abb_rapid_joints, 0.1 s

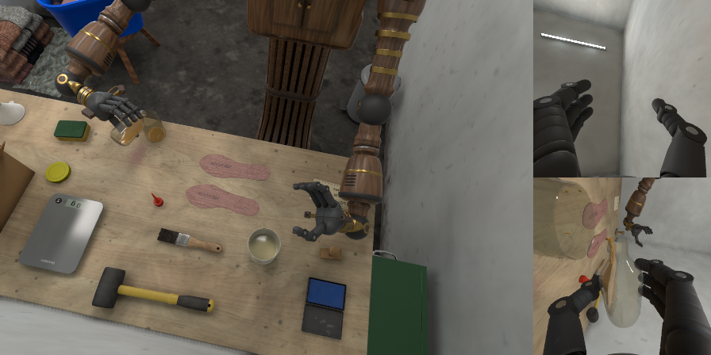R joints -3 55 70 141 -85 -118, 476 -433 152, 34 93 -13, -18 20 96, 48, tips 0 -34 144, 23 26 146, 0 31 146, -23 31 146. L joints 36 3 36 -47 95 -4, 657 91 237, 15 -75 64, 98 3 -19, 88, tips 0 54 145, 23 -52 146, 0 -51 147, -23 -52 147. Torso joints 879. Camera 915 25 936, -42 -4 -91, -20 98 4
T_ROB_R: MoveAbsJ [-2.7,54.8,69.7,140.6,-85.4,-117.6], vmax, fine, tool0;
T_ROB_R: g_MoveTo 47.6;
T_ROB_R: Set_thumb [0.0,-34.0,144.5];
T_ROB_R: Set_index [23.0,26.4,146.4];
T_ROB_R: Set_middle [0.0,31.4,146.4];
T_ROB_R: Set_ring [-23.0,31.2,146.5];
T_ROB_L: MoveAbsJ [36.0,2.6,36.4,-47.1,94.8,-4.5], vmax, fine, tool0;
T_ROB_L: g_MoveTo 87.7;
T_ROB_L: Set_thumb [0.0,54.1,144.7];
T_ROB_L: Set_index [23.0,-52.0,146.1];
T_ROB_L: Set_middle [0.0,-51.3,146.9];
T_ROB_L: Set_ring [-23.0,-52.1,147.0];
Set_torso [879.0];

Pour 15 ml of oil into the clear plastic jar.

T_ROB_R: MoveAbsJ [-3.0,55.0,70.0,140.5,-85.3,-116.5], vmax, fine, tool0;
T_ROB_R: g_MoveTo 32.7;
T_ROB_R: Set_thumb [0.0,-15.1,139.7];
T_ROB_R: Set_index [23.0,16.5,143.3];
T_ROB_R: Set_middle [0.0,19.9,144.5];
T_ROB_R: Set_ring [-23.0,18.0,143.6];
T_ROB_L: MoveAbsJ [35.7,2.6,37.2,-47.0,94.5,-4.2], vmax, fine, tool0;
T_ROB_L: g_MoveTo 88.0;
T_ROB_L: Set_thumb [0.0,54.0,144.7];
T_ROB_L: Set_index [23.0,-51.9,145.9];
T_ROB_L: Set_middle [0.0,-51.7,146.9];
T_ROB_L: Set_ring [-23.0,-52.4,146.9];
